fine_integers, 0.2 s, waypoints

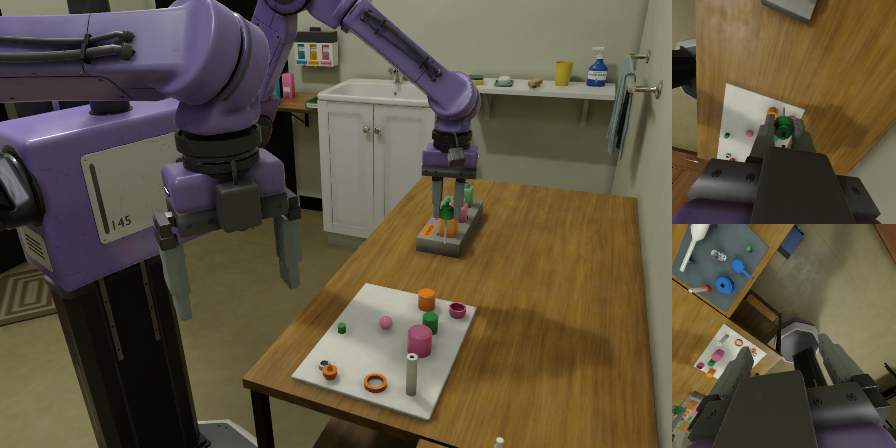R 556 -150 329, 0 0 -100, -36 -93 0, 94. L 450 410 182, 0 -1 -100, 90 43 -1, 27. Base. Camera 921 -404 595, -62 66 -43, 74 67 -3
55593,-14971,32914,30880,-5679,-63,9400,45013,41011,18234,16748,26505,-157,2694,0,0,0

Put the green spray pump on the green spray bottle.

55597,-14968,32919,30874,-5679,-61,9400,41718,48814,18525,13560,28379,-34,2206,-9,0,-5
